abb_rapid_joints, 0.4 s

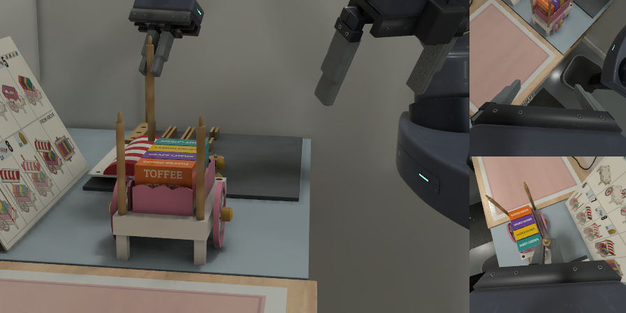R joints 9 39 21 82 -5 44 -56, 596 -90 249, 26 50 -82, 89 -46 0, 11. L joints 37 2 -3 97 12 74 -107, 356 404 314, 22 -41 -89, -88 -47 0, 110. Torso joints 565. Base. Camera 546 1111 444, -7 -96 -28, -100 7 2
T_ROB_R: MoveAbsJ [8.9,39.3,21.1,82.1,-5.5,44.1,-56.4], vmax, fine, tool0;
T_ROB_R: g_MoveTo 10.5;
T_ROB_L: MoveAbsJ [37.2,2.4,-3.3,97.2,12.5,74.0,-107.3], vmax, fine, tool0;
T_ROB_L: g_MoveTo 110.0;
Set_torso [564.6];
Set_base [0.0,0.0,0.0];

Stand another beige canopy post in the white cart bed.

T_ROB_R: MoveAbsJ [10.2,43.7,21.2,84.2,-6.1,38.6,-59.0], vmax, fine, tool0;
T_ROB_R: g_MoveTo 0.0;
T_ROB_L: MoveAbsJ [37.2,2.3,-3.3,97.2,12.5,74.1,-107.4], vmax, fine, tool0;
Set_base [0.1,0.1,0.0];
